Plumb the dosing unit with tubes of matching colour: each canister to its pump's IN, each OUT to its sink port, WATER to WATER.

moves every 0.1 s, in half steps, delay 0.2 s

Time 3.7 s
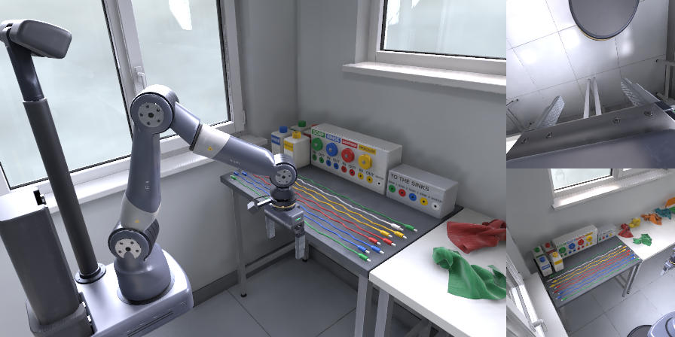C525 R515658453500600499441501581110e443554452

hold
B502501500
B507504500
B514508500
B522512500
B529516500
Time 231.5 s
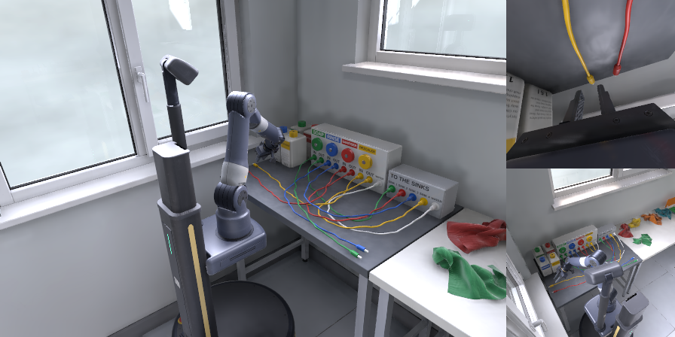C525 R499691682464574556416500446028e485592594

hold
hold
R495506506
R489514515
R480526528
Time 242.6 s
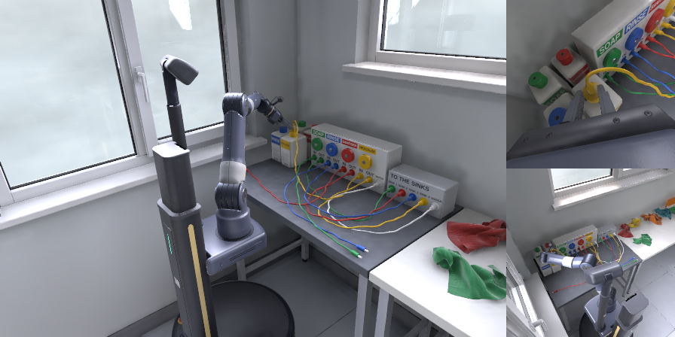C525 R541651693574567509512500401028e478595607

R449532476506504543500
R450542474509506546500
R450544474510510549500
R449542476510512549500
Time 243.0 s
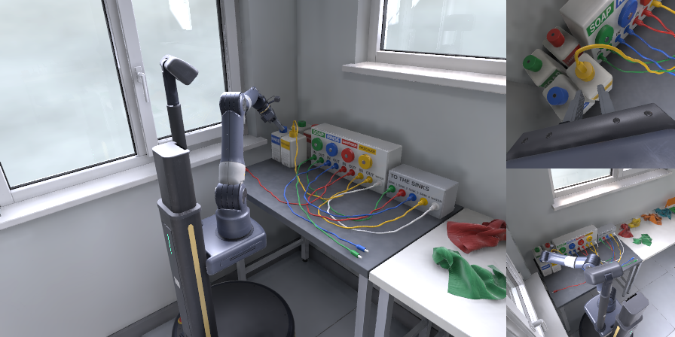C525 R529653690557581510509506401028e476593602

R451542477511514547500
R451540477514518546500
R449538476516522547500
R451538477514524546500
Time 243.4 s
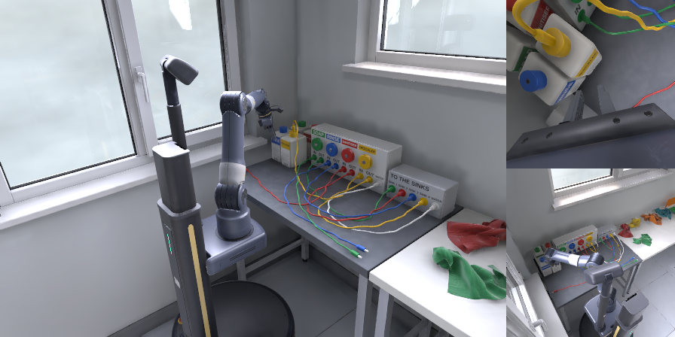C525 R518663685526596514496515401028e477591597

R453538478515526544500
R455536479515528543500
R455534479514530540500
R457534480513532539500
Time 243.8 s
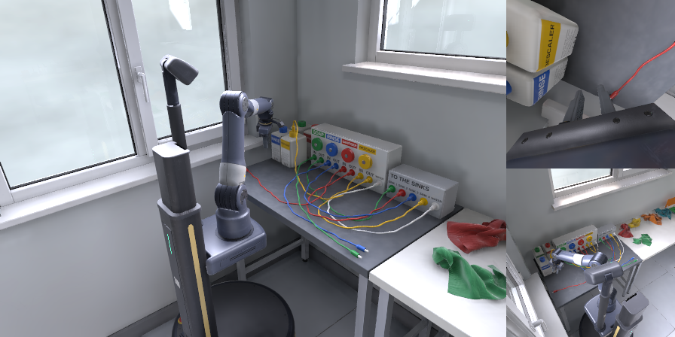C525 R507672680496597523472521406028e478590592

R457534480514534537500
R460532481513536535500
R462532482511538534500
R462532482511540534500
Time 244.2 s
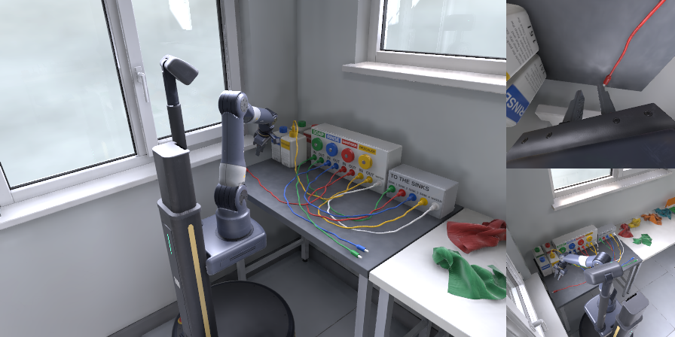C525 R498680676476590537444518419028e477589587

R464530483510540531500
R468528483508536526500
R477520487507526519500
R486512491503516512500
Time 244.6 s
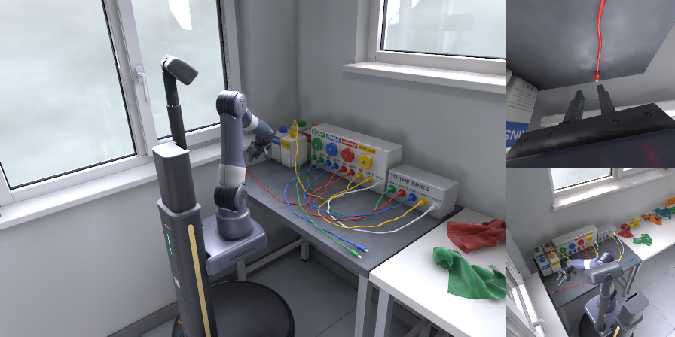C525 R489687672468579552420507440028e476588583

R495506496501508507500
R496502498
hold
R501500498500500500500
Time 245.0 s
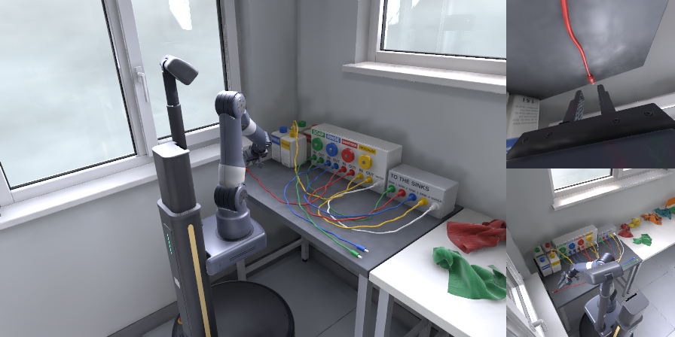C525 R486690671469574559412500453028e475588582

R501498498
hold
hold
R500502500
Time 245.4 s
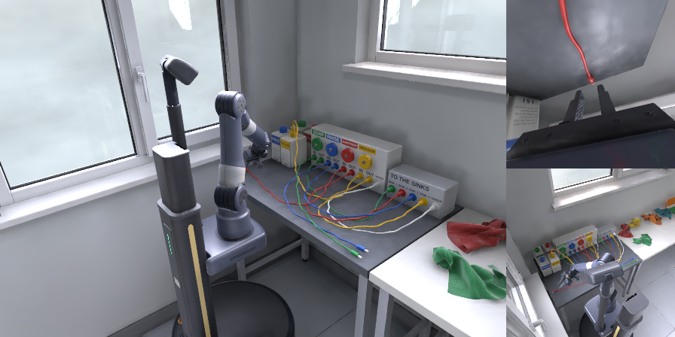C525 R486690670469574559412500453028e475588582

R497508507
R490514517500502500500
R483524532
R477534540500502500500
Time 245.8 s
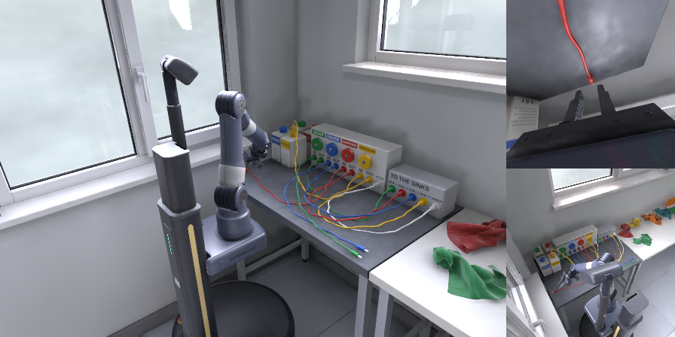C525 R485691671469574559412500453028e476588583

R479534535
R485530524
R491526514
R497522505
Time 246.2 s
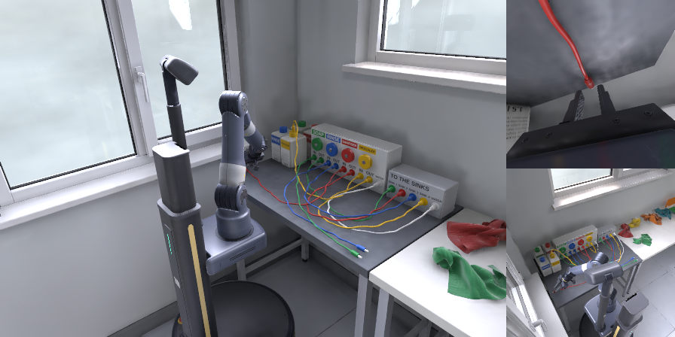C525 R481698679470575559411500454028e478590592

R500514500
R500508500
hold
hold
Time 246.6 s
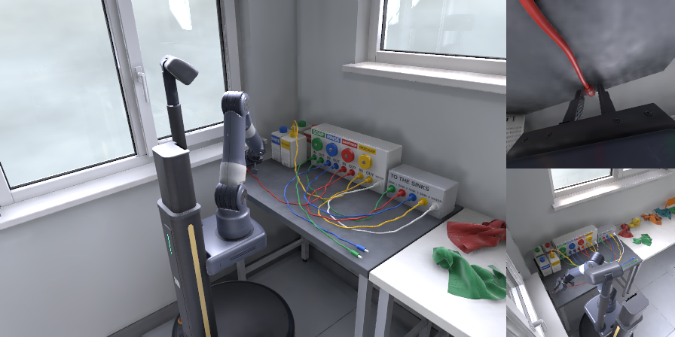C525 R480703681470574559411500454028e479592597

R501500498500500500472
hold
hold
hold
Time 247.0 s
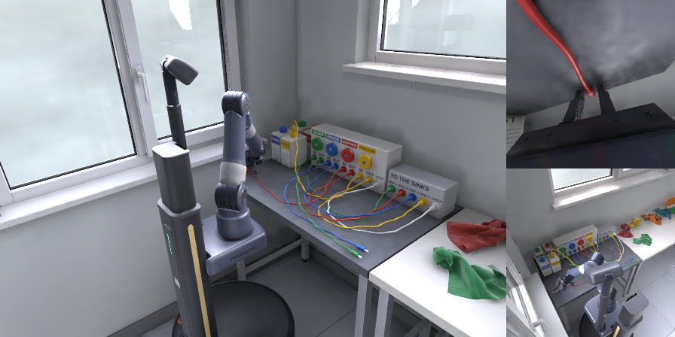C525 R479703681469574559411500454025e479592598

R500498500
R500490500
R501476498
R503454499501498498500
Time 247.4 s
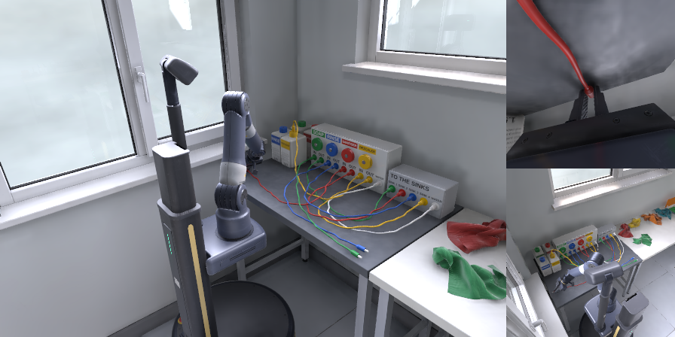C525 R479703681469574559411500454014e479592598

R506432501501492494500
R516416503500482485500
R526404506502472477500
R534398507500464471500
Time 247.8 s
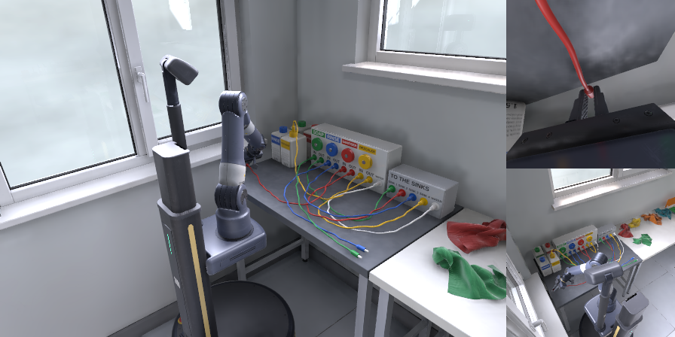C525 R480694681470575559412502452014e477590591

R539396507500460467500
R544394510499460464500
R546396510497462463500
R548402511495466463500
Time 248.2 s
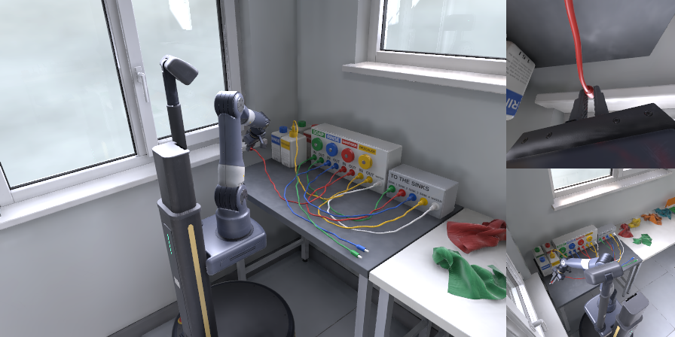C525 R487672683472581552429519432014e474588582

R551400513494468462500
R553406514493470464500
R559406515492472461500
R565410517490474460500
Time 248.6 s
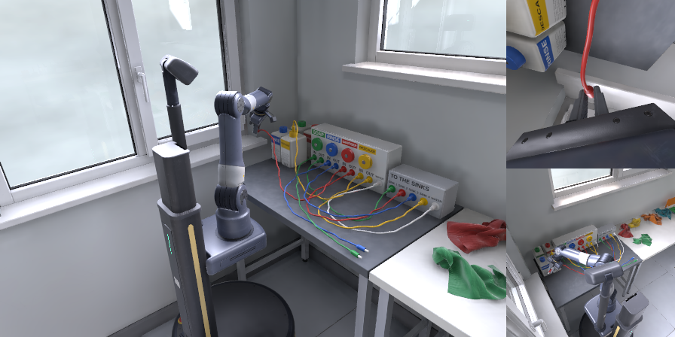C525 R498650686483589542457532415014e475588583

R570412520491478458500
R580424522490480460500
R588434524488482459500
R597454528487486456500
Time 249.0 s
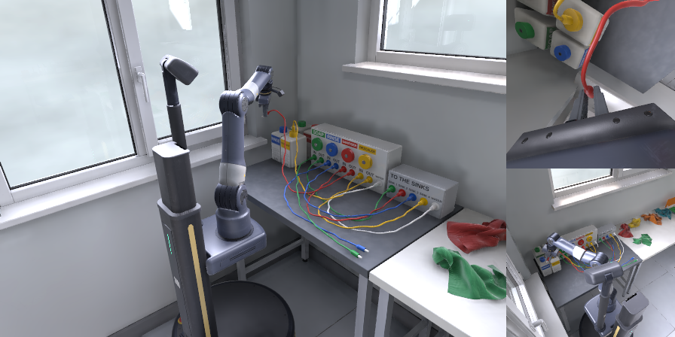C525 R512630690503594534485534407014e478590593

R603474530487490456500
R605504531486492458500
R603530530486494458500
R596552527487496456500
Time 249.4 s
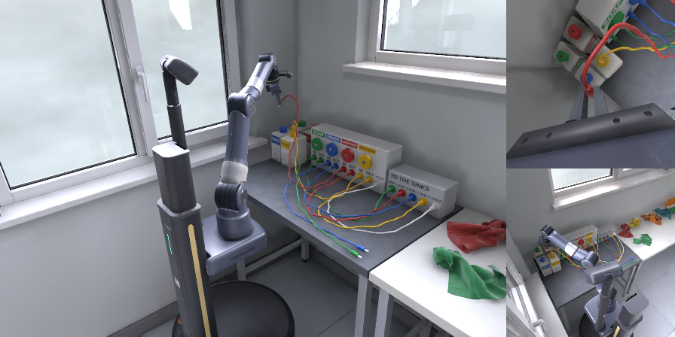C525 R533620696529592526505525403014e485597608

R584566524487500456500
R575576520485502456500
R563574516487504461500
R546558510491504472500
